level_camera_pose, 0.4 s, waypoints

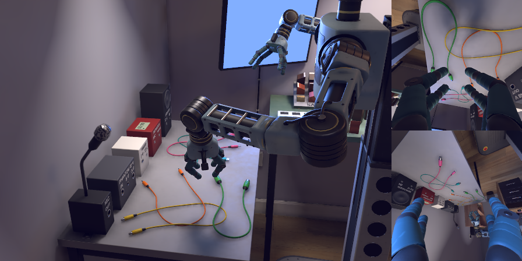R 276 421 1552, -44 74 -51, 76 0 -65, 112, tips 19 -66 131, 19 66 131, -19 66 131, -19 -66 131. L 18 560 983, 9 92 39, -99 11 -2, 29, tips 19 22 130, 19 -23 130, -19 -23 130, -19 23 130. Base. Camera 717, -1 41 91, 100 2 0
R569605638456574449576500435112t500500500i500500500m500500500r500500500 L505640496509592539401511498029t500500500i500500500m500500500r500500500 B500500500

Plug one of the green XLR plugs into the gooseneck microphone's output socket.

L516661535506600507403508477032t500502501i500499501m500499501r500501501
